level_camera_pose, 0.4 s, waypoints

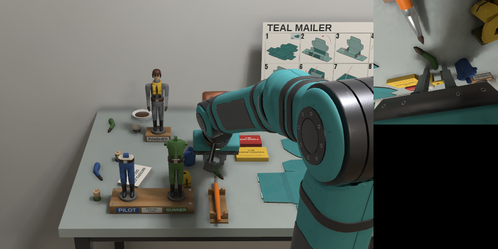R 71 701 1140, 0 85 53, -100 0 0, 29. Base. Camera 718, 0 46 89, 100 0 0
R518675535500585553400500500029 B500500500

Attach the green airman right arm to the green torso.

R518675535500585553400500500000
